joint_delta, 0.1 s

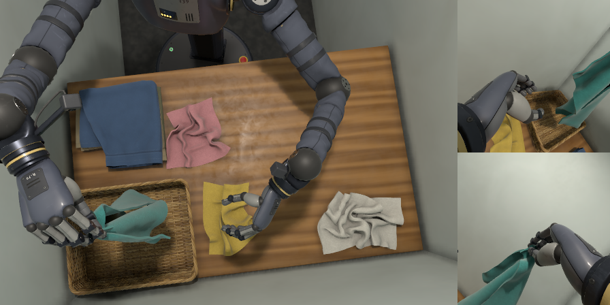R joints 104 9 -37 59 62 -62 4, 685 8 611, 54 45 -71, 54 46 70, 0, tips 19 48 121, 23 61 127, 3 54 125, -12 50 122, -28 51 109. L joints 61 49 -29 92 81 -58 57, 653 226 359, 21 -85 -48, -98 -20 -8, 45, tips 15 -17 124, 21 -77 126, 4 -76 125, -13 -78 122, -28 -80 110. Torso joints 641. Base. Camera 579 216 1169, -9 -1 -100, -15 99 0

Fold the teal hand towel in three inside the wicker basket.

Rt502531479i496470486m501489493r499501500l500500500 L506452507477485542556501t500500500i500500500m500500500r500499500l500500500
